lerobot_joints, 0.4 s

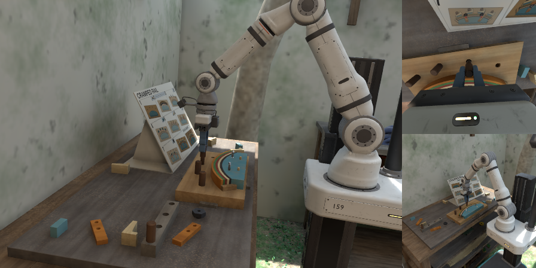R joints 90 25 112 0 44 -2, 56 -483 117, 0 1 -100, -100 -3 0, 18. Torso joints 469. Base. Camera 1165 -223 457, -94 -23 -25, -26 96 7
{"j1.pos": 90.4, "j2.pos": 25.2, "j3.pos": 111.7, "j4.pos": -0.2, "j5.pos": 43.6, "j6.pos": -2.2, "grip.pos": 16, "t1.pos": 469.0, "forward.pos": 0.0, "left.pos": 0.0, "turn_left.pos": 0.0}

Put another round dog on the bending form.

{"j1.pos": 90.4, "j2.pos": 27.2, "j3.pos": 112.5, "j4.pos": -0.1, "j5.pos": 40.7, "j6.pos": -2.1, "grip.pos": 0, "t1.pos": 469.0, "forward.pos": 0.2, "left.pos": 0.0, "turn_left.pos": 0.0}
